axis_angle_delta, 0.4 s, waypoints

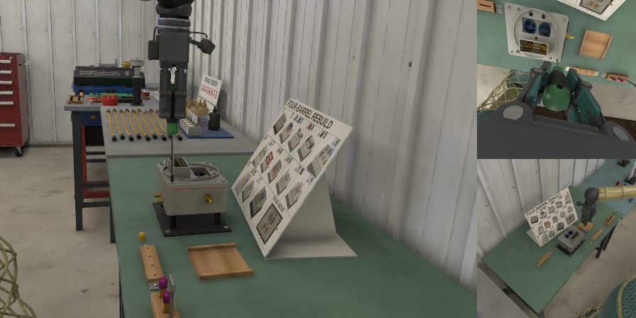R 670 6 270, 0 -1 -100, 41 -91 1, 30. Base. Camera 1010 -857 413, -21 94 -26, 97 24 6

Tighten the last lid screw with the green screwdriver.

position: 0.0 -0.3 0.0; rotation: 0.00 0.01 1.00 48.7; gripper: 0.0
base: 0.0 0.0 0.0
